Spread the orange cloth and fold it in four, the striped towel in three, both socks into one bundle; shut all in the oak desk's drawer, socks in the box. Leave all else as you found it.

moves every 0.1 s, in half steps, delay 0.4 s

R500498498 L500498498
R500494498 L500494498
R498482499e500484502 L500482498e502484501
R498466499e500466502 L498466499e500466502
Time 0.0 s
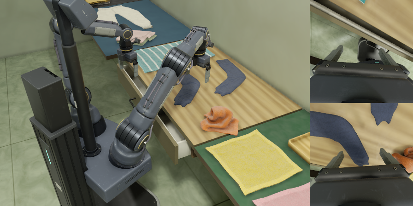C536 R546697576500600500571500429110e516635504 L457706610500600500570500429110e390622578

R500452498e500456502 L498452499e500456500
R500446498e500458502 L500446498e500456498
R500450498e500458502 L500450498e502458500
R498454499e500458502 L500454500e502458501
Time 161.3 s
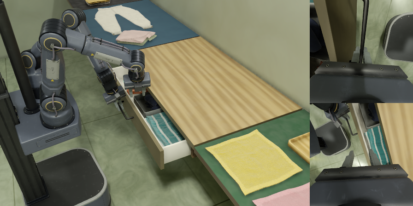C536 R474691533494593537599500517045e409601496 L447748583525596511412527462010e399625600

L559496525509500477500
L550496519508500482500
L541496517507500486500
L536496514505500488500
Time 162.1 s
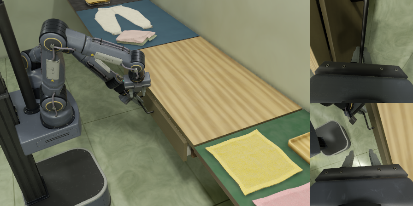C536 R474691533494593537599500517045e409601496 L473747594556579523427561469010e396638566

L522496507
L522496507
L522496507501500496500
L522496507
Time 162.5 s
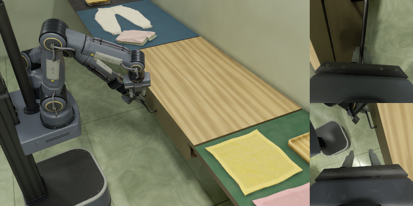C536 R474691533494593537599500517045e409601496 L477747596559577525429564470009e397641564

L524496507
L525496509
hold
hold
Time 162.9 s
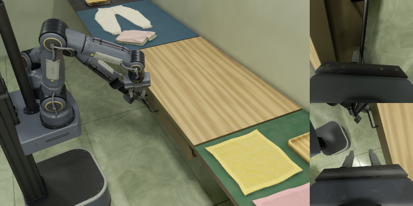C536 R474691533494593537599500517045e409601496 L479747596559577525429564470009e398641566

hold
L527496508
L531496509501500494500
L535496510503500493500
L540496513
L547496516
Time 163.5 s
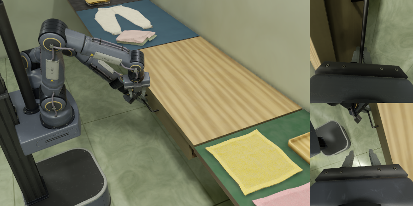C536 R473691533494593537599500517045e409601496 L479747596559577525429564470009e399641566

L553494516502500491500
L558494519
L502502501500500500500
hold
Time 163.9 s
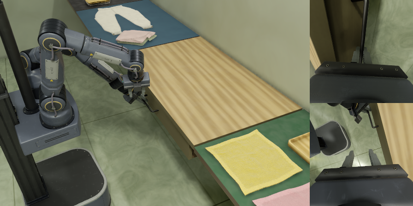C536 R473691533494593537599500517045e409601496 L479747596559577525429564470009e399641567

hold
hold
L507502503
L498498500 B500500500
